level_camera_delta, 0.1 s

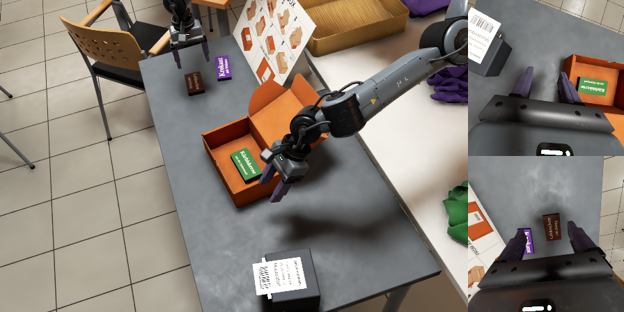R -237 903 1103, 2 100 -9, -97 0 -23, 82. L -13 907 595, -46 87 -20, -41 0 91, 50. Base. Camera 1052, -9 79 61, 99 11 0

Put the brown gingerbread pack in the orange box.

R482519538500503500500 L500500500 B500500500
